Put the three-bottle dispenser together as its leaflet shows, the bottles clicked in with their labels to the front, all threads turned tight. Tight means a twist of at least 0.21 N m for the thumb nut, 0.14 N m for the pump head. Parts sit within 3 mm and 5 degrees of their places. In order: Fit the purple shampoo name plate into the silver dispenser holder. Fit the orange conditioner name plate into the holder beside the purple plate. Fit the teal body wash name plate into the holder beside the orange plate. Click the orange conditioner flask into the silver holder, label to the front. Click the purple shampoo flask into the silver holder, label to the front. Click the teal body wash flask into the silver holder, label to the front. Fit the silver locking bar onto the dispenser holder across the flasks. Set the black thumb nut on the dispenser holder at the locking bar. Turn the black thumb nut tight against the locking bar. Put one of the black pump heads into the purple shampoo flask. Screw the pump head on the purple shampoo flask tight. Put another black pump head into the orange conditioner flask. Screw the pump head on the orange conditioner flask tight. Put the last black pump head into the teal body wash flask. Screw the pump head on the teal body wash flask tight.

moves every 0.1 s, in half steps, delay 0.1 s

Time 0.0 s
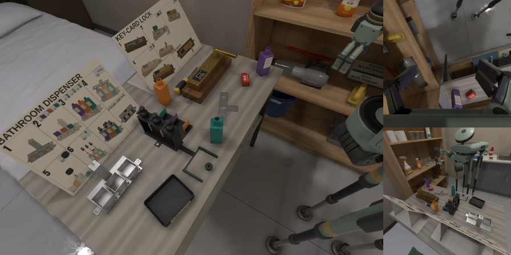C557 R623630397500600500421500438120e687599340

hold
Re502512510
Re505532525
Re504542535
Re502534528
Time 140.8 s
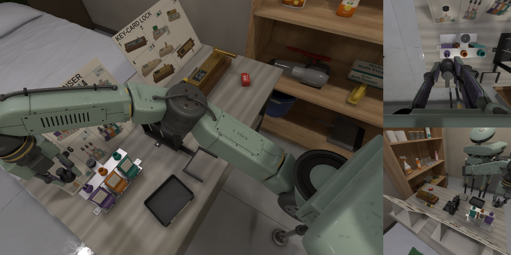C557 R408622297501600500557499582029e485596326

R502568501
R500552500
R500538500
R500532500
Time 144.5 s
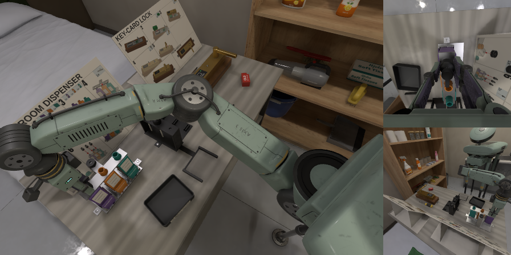C557 R408643297500600500424500565029e490595333

hold
hold
R500502500500500500511
hold
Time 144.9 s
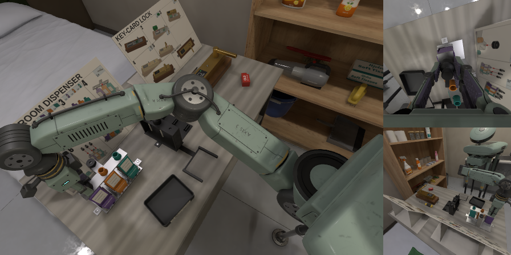C557 R408643297500600500432500573029e490595333

hold
hold
hold
hold
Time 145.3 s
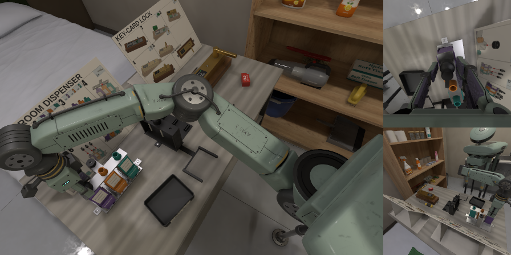C557 R408643297500600500432500573040e490595333

R501486498
R501462498
R500446500500494500500
R500446500500484500500
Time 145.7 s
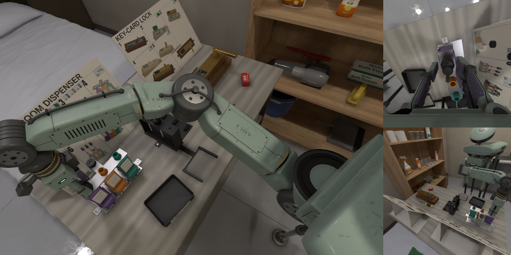C557 R408638297500600500431500572040e490594332

R500460500500458500500e499486486
R500480500500424500500e498498493
R500494500500400500500e494510500
R500500503500394500500
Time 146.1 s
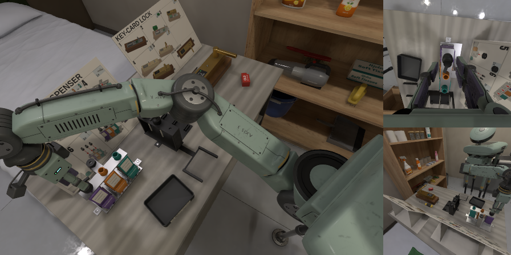C557 R408631297500600500408500538040e489591329

R500500500500394500500e495514503
R500502500500394500500
R500500500500394500500e496510502
R500500500500392500500
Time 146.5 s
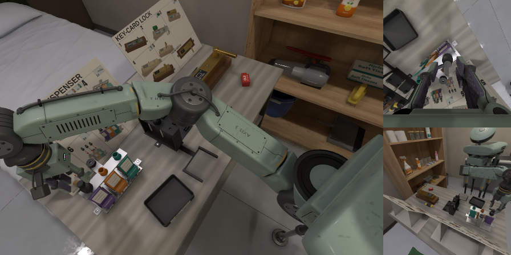C557 R408631297500600500409500459040e488595330

R500500500500396500500
R500502500500392500500e494510500
R499500502500396500500
R499500502500396500500
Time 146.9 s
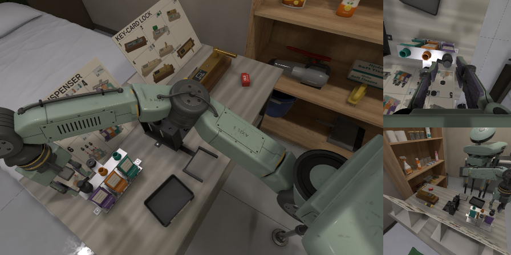C557 R408631297500600500467500406040e487597331

R500502500500396500500e497506500
R500500500500396500500
R500498500500396500500
R498500499500394500500e496508499
